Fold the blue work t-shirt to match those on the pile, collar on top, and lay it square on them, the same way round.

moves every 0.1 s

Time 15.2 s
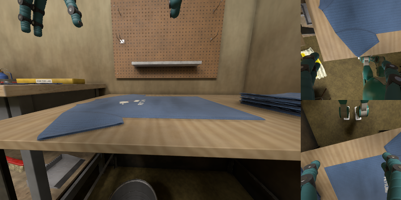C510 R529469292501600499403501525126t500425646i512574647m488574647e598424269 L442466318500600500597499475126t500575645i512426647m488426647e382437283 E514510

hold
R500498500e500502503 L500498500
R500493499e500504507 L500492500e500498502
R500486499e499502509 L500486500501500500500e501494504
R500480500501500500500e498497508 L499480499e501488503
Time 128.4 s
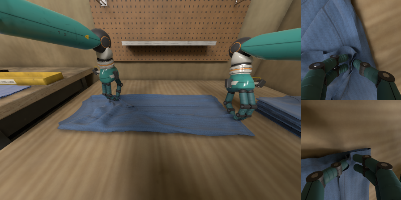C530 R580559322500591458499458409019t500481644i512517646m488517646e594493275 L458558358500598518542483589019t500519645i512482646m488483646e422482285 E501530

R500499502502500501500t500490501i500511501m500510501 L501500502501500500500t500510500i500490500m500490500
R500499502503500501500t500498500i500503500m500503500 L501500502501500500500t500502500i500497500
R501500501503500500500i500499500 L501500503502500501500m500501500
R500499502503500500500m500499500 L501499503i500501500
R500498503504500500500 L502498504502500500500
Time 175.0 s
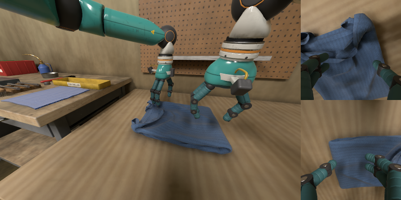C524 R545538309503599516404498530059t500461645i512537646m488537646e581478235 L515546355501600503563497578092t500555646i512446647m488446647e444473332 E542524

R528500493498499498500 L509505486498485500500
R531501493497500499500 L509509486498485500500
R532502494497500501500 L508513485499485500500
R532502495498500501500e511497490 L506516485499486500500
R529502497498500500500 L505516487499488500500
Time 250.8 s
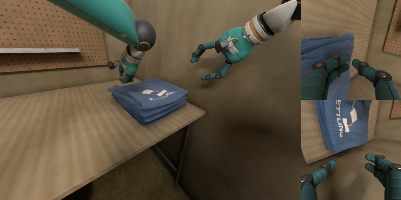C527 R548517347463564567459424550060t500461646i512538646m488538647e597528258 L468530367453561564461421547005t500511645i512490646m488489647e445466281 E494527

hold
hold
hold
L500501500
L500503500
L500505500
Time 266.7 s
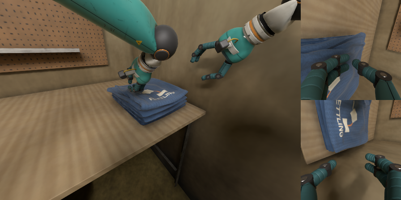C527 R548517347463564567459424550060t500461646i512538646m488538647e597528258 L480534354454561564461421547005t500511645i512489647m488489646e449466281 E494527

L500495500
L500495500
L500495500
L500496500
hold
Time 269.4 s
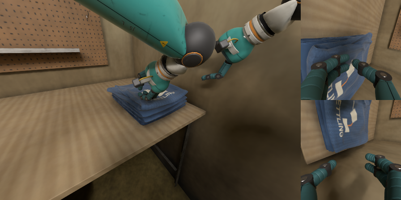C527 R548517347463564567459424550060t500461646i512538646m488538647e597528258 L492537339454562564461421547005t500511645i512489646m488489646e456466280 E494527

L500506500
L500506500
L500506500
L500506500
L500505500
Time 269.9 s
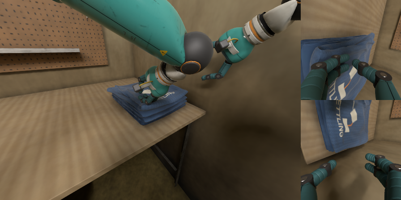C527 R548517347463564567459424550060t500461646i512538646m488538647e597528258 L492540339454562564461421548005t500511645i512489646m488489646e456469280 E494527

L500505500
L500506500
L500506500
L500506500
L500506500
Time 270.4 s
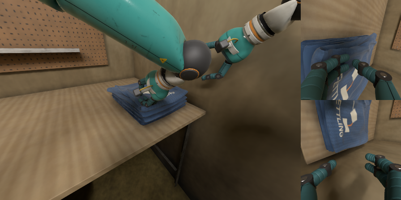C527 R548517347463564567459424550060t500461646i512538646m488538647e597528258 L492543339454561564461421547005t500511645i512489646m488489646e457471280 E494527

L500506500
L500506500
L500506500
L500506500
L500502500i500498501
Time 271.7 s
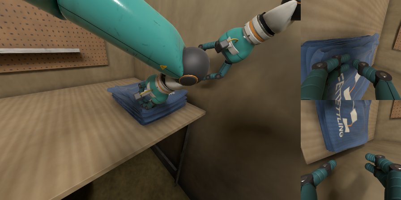C527 R548517347463564567459424550060t500461646i512538646m488538647e597528258 L492545339454562564461421548004t500511645i512491646m488490646e457473280 E494527

L500486500i500495502
L500479500m500498501
L500477500i500499500m500500501
L499483500i500502499m500501500
Li500503499
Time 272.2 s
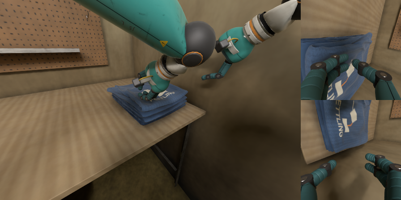C527 R548517347463564567459423550060t500461646i512538646m488538647e597528258 L492536339454562564461421547006t500511645i512488647m488488647e455466281 E494527

L500499500m500501499
hold
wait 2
L500497499t500505500i500495500m500495500
L500492498499500499500t500514500i500487500m500487500
L499486497t500521500i500479500m500479500
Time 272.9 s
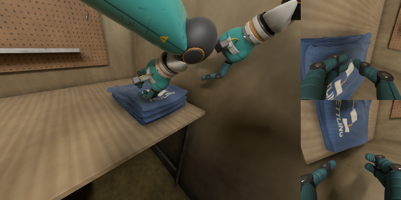C527 R548517347463564567459424550060t500461646i512538646m488538647e597528258 L492534338454562564460422548015t500517646i512485647m488485647e455465281 E494527

L498481496498500499500t500525500i500475500m500475500
L497478495498501498500t500526500i500473500m500473500
L496476495497500498500t500523500i500476500m500476500
L495475495497500498500i500484499
L494476494497500497500i500492499
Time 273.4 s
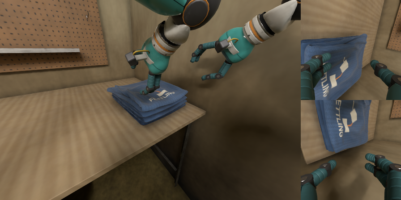C527 R548517347463564567459424550060t500461646i512538646m488538647e597528258 L491523336457566561458425551086t500552646i512449647m488449647e449457280 E494527

L492476495496500497500
L491477495496500497500
L490477494496500497500
L490477493495500496500
L489477493495500496500
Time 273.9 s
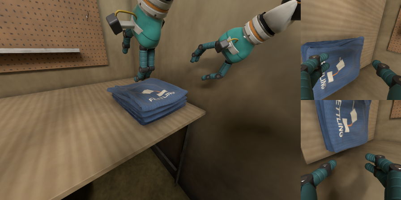C527 R548517347463564567459424550060t500461646i512538646m488538647e597528258 L486510332461573556453432557091t500555646i512446647m488446647e439448279 E494527

L488478493496500497500e482483494
L487478492496500497500
L486479491495500496500
L485479491495500496500
L484480490495500497500
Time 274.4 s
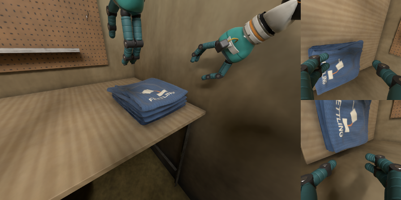C527 R548517347463564567459424550060t500461646i512538646m488538647e597528258 L479498328467580550449441562091t500555646i512446647m488446647e428440275 E494527

L485482490496500497500
L487485492497499497500
L490489494497499498500
L493493496498500499500
L496496498
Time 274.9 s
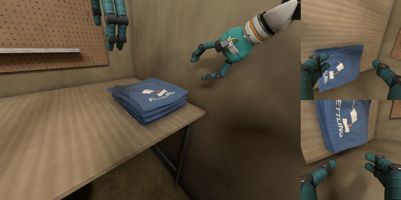C527 R548517347463564567459424550060t500461646i512538646m488538647e597528258 L473491324471585545446447565091t500555646i512446647m488446647e420437271 E494527

hold
L500500500
hold
Lt500494500i500504500m500503500
L498503502t500486500i500512500m500511500
L495506505501500501500t500488500i500512500m500511500
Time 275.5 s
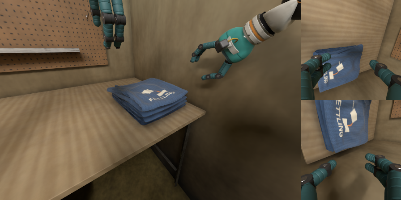C527 R548517347463564567459424550060t500461646i512538646m488538647e597528258 L472491324470584545446447565076t500546646i512453647m488453647e419437271 E494527

L492509508502500502500i500512500m500511500
L490511510502500502500i500512500m500512500
L487514513503500502500t500497500i500512500m500512500
L486517515503500503500t500495500i500512500m500512500
L486517515503500503500t500489500i500512500m500512500
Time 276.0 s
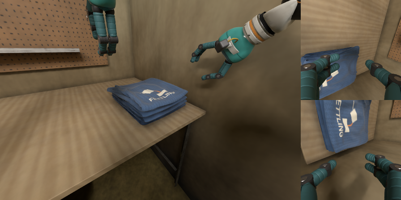C527 R548517347463564567459424550060t500461646i512538646m488538647e597528258 L465499331467581549449441563051t500538646i512471647m488470647e417441272 E494527

L486517515504500503500t500488500i500512500m500513500
L486517515504500502500t500487500i500512500m500513500
L486518515503499502500t500487500i500512500m500513500
L487517515504500503500t500487500i500505500m500506500
L487517515504500503500t500487500i500505500m500506500
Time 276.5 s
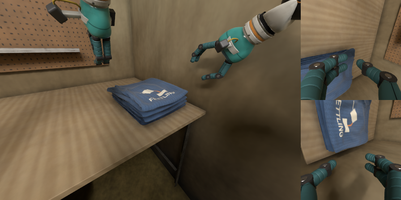C527 R548517347463564567459424550060t500461646i512538646m488538647e597528258 L458508339462575554452434558015t500518646i512485647m488486647e415447273 E494527

L487517515504500503500t500495498i500504499m500505498
L487518516503500503500t500487494i500514496m500514495e501508502
L488518516503500503500t500495498i500503499m500504499
L488517516504500503500t500488496i500506497m500507497
L488519515504500503500t500504503i500495502m500494502
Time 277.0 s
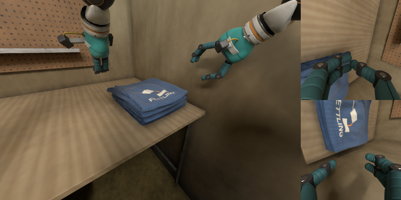C527 R548517347463564567459424550060t500461646i512538646m488538647e597528258 L451518347458569558456428554000t500505642i512494644m488495644e415452274 E494527

L488518515504500502500
L488517516504500502500i500496502
L489518516503500503500
L489518516503500503500
L489518516504500503500
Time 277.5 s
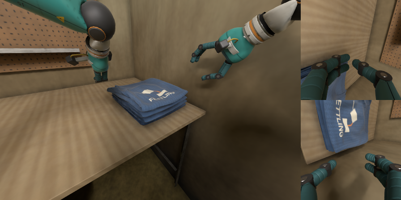C527 R548517347463564567459424550060t500461646i512538646m488538647e597528258 L444527356455563563460423549005t500511645i512490646m488490646e416460276 E494527

L489519516504500503500
L490519516503500502500
L490518516502500502500
L490518516503500502500
L490519516503500502500
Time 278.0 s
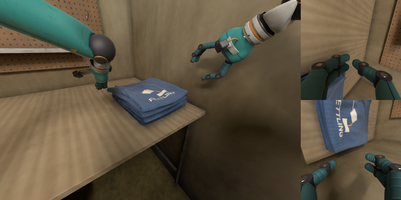C527 R548517347463564567459424550060t500461646i512538646m488538647e597528258 L439537365452558566463418545005t500511645i512490646m488489646e420469278 E494527

L490519516503500502500
L490519517503500502500
L491519516502500502500
L492517514502500502500
L493515513
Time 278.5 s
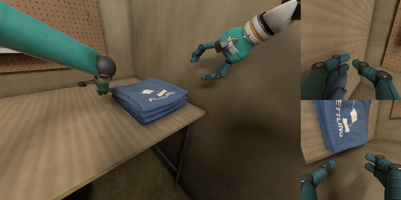C527 R548517347463564567459424550060t500461646i512538646m488538647e597528258 L433547373450553568466415541005t500511645i512490646m488489646e426479278 E494527

L495511510502500501500
L497508506
L499504503
hold
L500500500
hold
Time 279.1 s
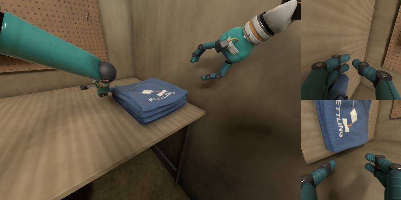C527 R548517347463564567459424550060t500461646i512538646m488538647e597528258 L432550376449552569467415540005t500511645i512490646m488489646e429483278 E494527

hold
L501501502
L501503504
L502504504500501500500
L502504504
L502503504
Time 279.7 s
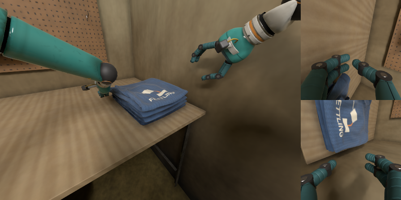C527 R548517347463564567459424550060t500461646i512538646m488538647e597528258 L433551378450552569467414540005t500511645i512490646m488489646e431485279 E494527

L503502504501500500500
L504501504
L504500504
L504500504
L504500504
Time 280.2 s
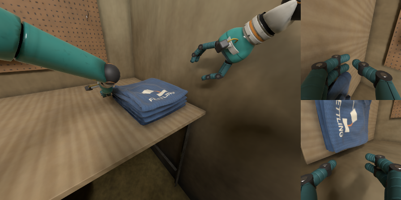C527 R548517347463564567459424550060t500461646i512538646m488538647e597528258 L435551380450551570467414539005t500511645i512490646m488489646e436487279 E494527

L504500504
L505499504
L504499503
L505498503
L505498503
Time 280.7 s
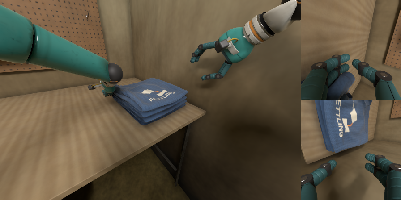C527 R548517347463564567459424550060t500461646i512538646m488538647e597528258 L437551382450551570467414540005t500511645i512490646m488489646e440489279 E494527

L504498503
hold
hold
hold
Lm500500501
L499500499
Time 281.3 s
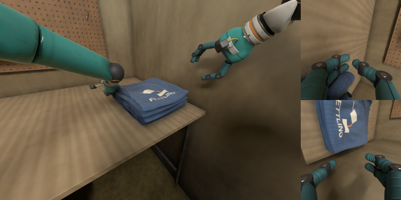C527 R548517347463564567459424550060t500461646i512538646m488538647e597528258 L438551382450551570468414539005t500512645i512490646m488489647e442489279 E494527

L497499497
L494498494
L491497492
L491497491499500500500m500500499
L495496492
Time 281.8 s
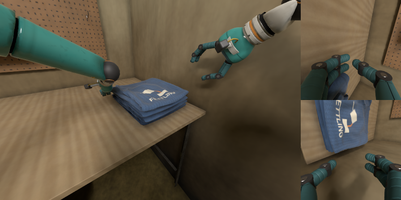C527 R548517347463564567459424550060t500461646i512538646m488538647e597528258 L435549379450551570468414540005t500512645i512490646m488489647e434485279 E494527

L499494493
L501492495e494488501
L503490495499500499500
L504488495
L505487495
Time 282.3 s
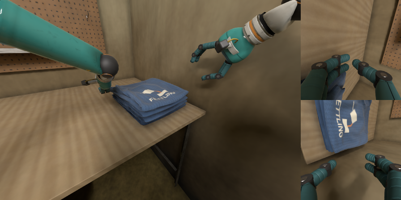C527 R548517347463564567459424550060t500461646i512538646m488538647e597528258 L436544376450553569467415541005t500512645i512490646m488489646e429479279 E494527

L505485495
L505484494499500499500
L506482493
L506481494499500500500
L506483494
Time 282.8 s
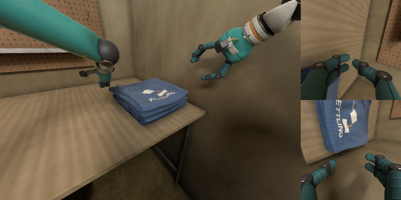C527 R548517347463564567459424550060t500461646i512538646m488538647e597528258 L439535373451554568466416542005t500512645i512490646m488489646e426472279 E494527

L505485495
L505489497499500499500
L503492498
hold
hold
hold
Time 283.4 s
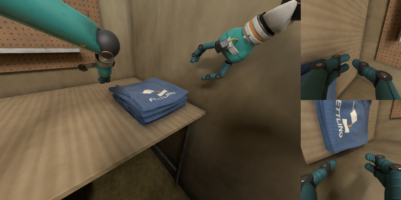C527 R548517347463564567459424550060t500461646i512538646m488538647e597528258 L440531371451555568465416543005t500512645i512490646m488489646e425468279 E494527

R500498499t500493500i500507500m500508500 L501496498t500508500i500492500m500492500
R500497498t500484500i500516500m500516500 L501492494499500499500t500516500i500483500m500484500
R499495497t500482500i500518500m500518500 L502486490497500498500t500523500i500477500m500477500
R499494496 L503483487496500497500t500526500i500473500m500474500
R499492496 L504479484496500496500t500527500i500473500m500473500
